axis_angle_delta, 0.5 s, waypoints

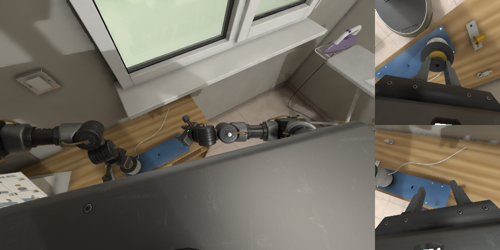R 401 -45 172, 49 45 -75, 67 -74 0, 60. L 317 247 143, 0 0 -100, 50 87 0, 32. Base. Camera 111 -15 849, 43 -11 -90, -24 -97 0

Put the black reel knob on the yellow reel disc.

right position: 0.0 0.0 0.0
left position: 0.1 0.0 0.1; rotation: 0.00 0.00 -1.00 65.9; gripper: 0.0
base: 0.0 0.0 0.0
